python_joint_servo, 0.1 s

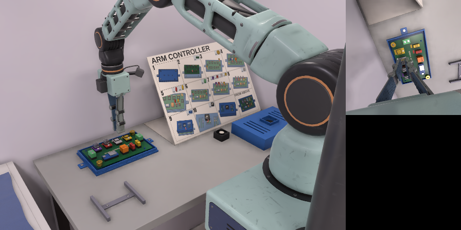R joints -6 64 -7 62 7 55 89, 670 25 80, -1 0 -100, -100 0 1, 13. Torso joints 408. Base. Camera -210 449 598, 72 -52 -45, -59 -81 -1
arm.servo_j([-0.101, 1.109, -0.119, 1.081, 0.124, 0.966, 1.549])
arm.gripper.move(0.013)
torso.move(0.408)
base.move(0.000, 0.000, 0.000)

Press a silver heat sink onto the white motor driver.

arm.servo_j([-0.106, 1.150, -0.117, 1.040, 0.129, 0.958, 1.556])
arm.gripper.move(0.000)
